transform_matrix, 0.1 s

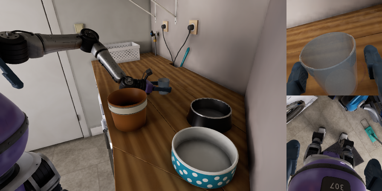R 371 63 276, 0 0 -100, 0 -100 0, 100. L 468 709 38, 59 77 -24, 79 -61 1, 88. Camera 791 -14 398, -48 75 -46, 86 51 -6
right matrix: 1.000 0.000 0.000 0.371 0.000 -1.000 0.001 0.063 0.000 -0.001 -1.000 0.276; gripper: 0.100
left matrix: 0.144 0.791 0.594 0.468 0.196 -0.611 0.767 0.709 0.970 0.006 -0.244 0.038; gripper: 0.088

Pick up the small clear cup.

right matrix: 1.000 0.000 0.000 0.371 0.000 -1.000 0.001 0.064 0.000 -0.001 -1.000 0.276
left matrix: 0.145 0.792 0.594 0.468 0.197 -0.611 0.767 0.709 0.970 0.006 -0.244 0.038; gripper: 0.050
